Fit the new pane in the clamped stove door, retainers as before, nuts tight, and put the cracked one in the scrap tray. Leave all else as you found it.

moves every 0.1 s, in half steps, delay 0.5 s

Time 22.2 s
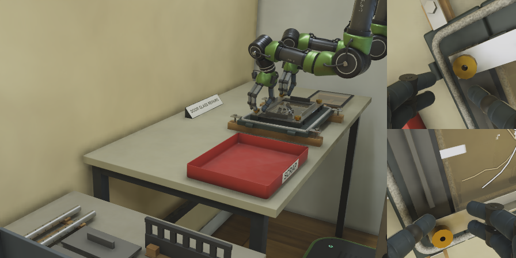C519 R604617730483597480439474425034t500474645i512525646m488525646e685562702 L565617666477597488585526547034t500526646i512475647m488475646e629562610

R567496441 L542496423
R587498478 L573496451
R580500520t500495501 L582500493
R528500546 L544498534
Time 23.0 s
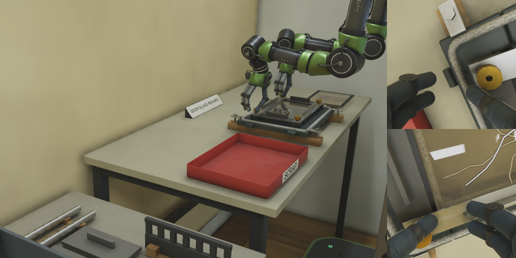C519 R601618726484597481439475425032t500476645i512525646m488525646e682561703 L560617663478597488585525547033t500525645i512475647m488475646e626561611

R470498455t500505499 L457498468t500496499
R525496436t500502500 L501496432t500499500
R567496441 L542496423
R587498478 L574498453
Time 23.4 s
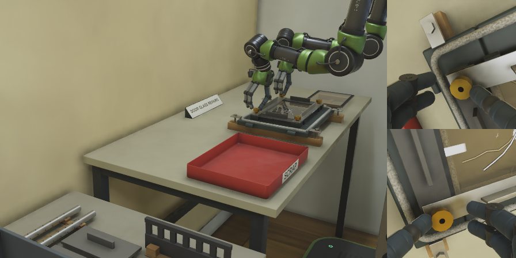C519 R598618734484597480438474425038t500470646i512525646m488525646e680561704 L560617672478597487585526546037t500530646i512475647m488475646e625561614

R581502521t500495501 L583500494
R530500550t500497500 L547500535
R485502553t500499500 L504500553
R466500537 L482502544
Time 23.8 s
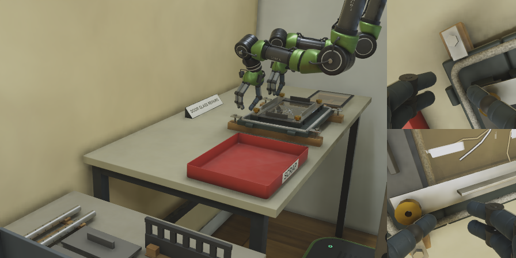C519 R593617728484597481439475425031t500477645i512525646m488525646e675560705 L553617667478597488585525547032t500524645i512475647m488475646e620560616

L486502523
hold
hold
Rt500501500
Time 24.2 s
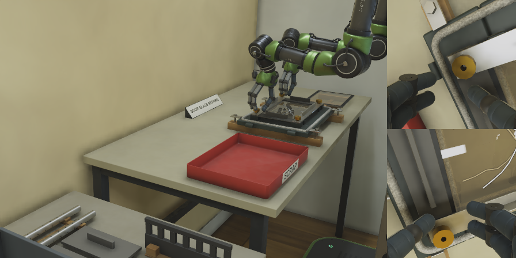C519 R604617730483597480439474425034t500473645i512525646m488525646e685562702 L565617666477597488585526547034t500526646i512475647m488475646e629562610

R503498498 Lt500498499
hold
Lt500498499
R481500504 L483500510t500498500
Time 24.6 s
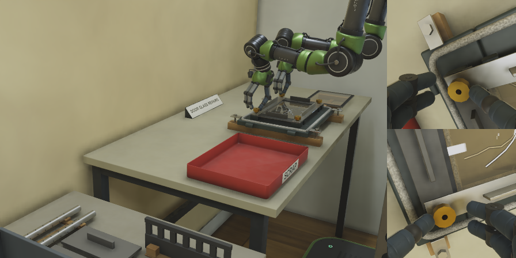C519 R600618734484597480439474425034t500473646i512525646m488525646e681561704 L562618671478597487585525547036t500528646i512475647m488475646e625561613

R452500510 L457500526
R440500497 L441500519
R453502468 L441500487
R494500443 L472500449
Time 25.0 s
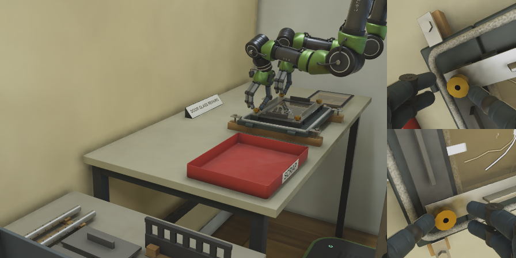C519 R601617734484597480439474425034t500474646i512525646m488525646e681561704 L563617671478597487585526547035t500527645i512475647m488475646e626561613

R542498435 L517498424t500501500
R576496459 L558496437t500501500
R590500502 L585498470
R558500538t500494501 L568498515t500504501
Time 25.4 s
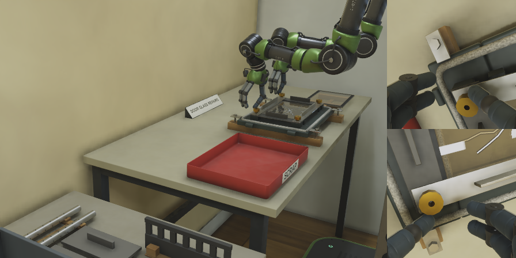C519 R593618734484597480439474425034t500473646i512525646m488525646e675560706 L556618674478597487585526547034t500526646i512475647m488475646e621560617

R502500550t500498500 L519498547
R452502545t500499500 L471502560
R422502538 L441502561
R427500511 L436502537t500499500
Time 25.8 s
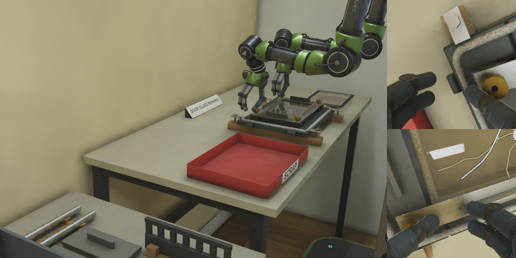C519 R599618725484597481439475425031t500477645i512525646m488525646e680561703 L557618663478597488585525547032t500524645i512475647m488475646e624561613

R452500471t500504499 L444500492t500495499
R500498442t500502500 L480498447
R550496432 L524494420t500499500
R578496460 L561496435
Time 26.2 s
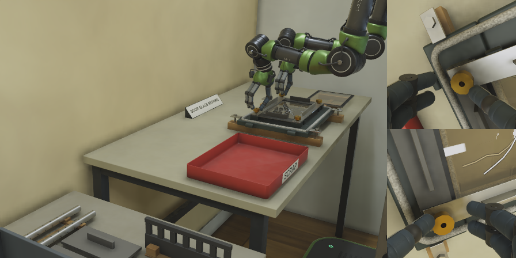C519 R598618734484597480439474425037t500470646i512525646m488525646e678561705 L560617672478597487585526546038t500530646i512475647m488475646e623561615

R588500503t500496501 L582498474
R555500541t500495501 L561500519t500503500
R504500556t500498500 L516500549t500501500
R471502545 L469502561
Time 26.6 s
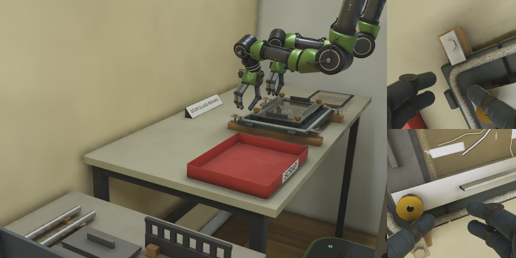C519 R592618729484597480439475425032t500475645i512525646m488525646e674560706 L552618669478597487585525547033t500525645i512475647m488475646e619560617

R471502525 L443500560
L438500533
Rt500501500 L446500488t500496499
L480498447
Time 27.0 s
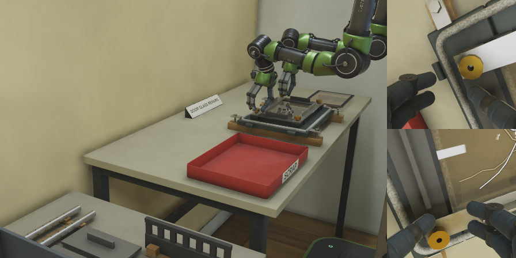C519 R605617729483597480439474425034t500474646i512525646m488525646e685562702 L564617665477597488585526547034t500526645i512475647m488475646e629562610

L522496424
L558498437
L580500473t500503501
Rt500502500 L562500518t500504501
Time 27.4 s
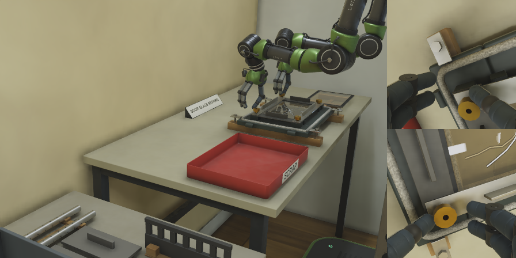C519 R600618735484597480439474425034t500473645i512525646m488525646e680561704 L555618674478597487585525547035t500527646i512475647m488475646e620560617

L522500548
R499502503504500495500 L492502549502500496500
R501504502513500490500 L487504533508500486500t500500501
R501506502518500484500 L497506514513500478500t500499500
